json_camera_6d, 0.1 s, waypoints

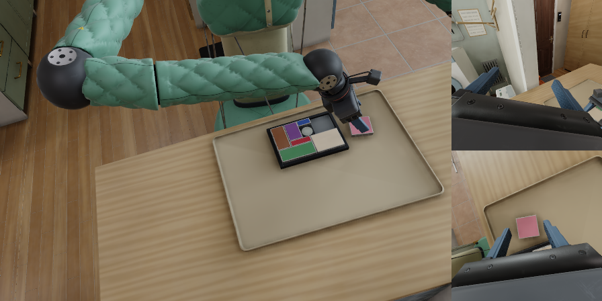R 329 -87 909, 63 39 67, 6 84 -54, 67. L 537 -282 625, -18 88 -43, -84 9 54, 110. Camera 831, -17 -52 -84
{"right": {"position": [0.329, -0.087, 0.909], "rotation": [0.773, -0.379, -0.508, 0.058, 0.840, -0.539], "gripper": 0.067}, "left": {"position": [0.537, -0.282, 0.625], "rotation": [-0.514, -0.459, -0.724, -0.839, 0.095, 0.536], "gripper": 0.110}}

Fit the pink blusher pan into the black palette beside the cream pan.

{"right": {"position": [0.338, -0.088, 0.914], "rotation": [0.775, -0.353, -0.524, 0.024, 0.845, -0.534], "gripper": 0.067}, "left": {"position": [0.536, -0.282, 0.626], "rotation": [-0.516, -0.459, -0.723, -0.838, 0.096, 0.537], "gripper": 0.110}}
